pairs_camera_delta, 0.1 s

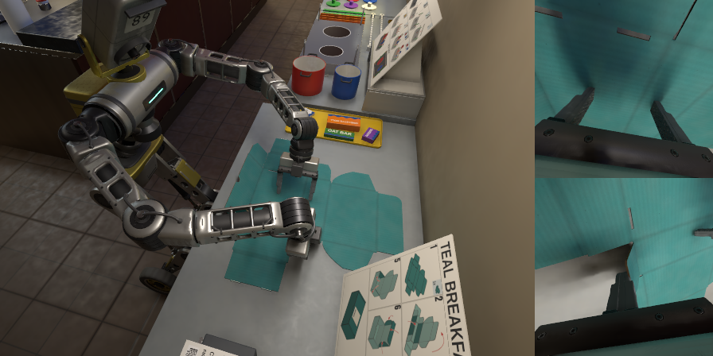R 97 168 784, 19 45 87, 24 -88 40, 0. L 85 45 948, -9 88 47, 97 19 -17, 90. Base. Camera 753, 0 -67 -74

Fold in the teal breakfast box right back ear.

R: position x=+9 y=-26 z=+18 rotation rx=+0.8 ry=+0.2 rz=-0.2 | L: position x=-3 y=+12 z=+14 rotation rx=+0.6 ry=+0.3 rz=+0.1 grip=+1
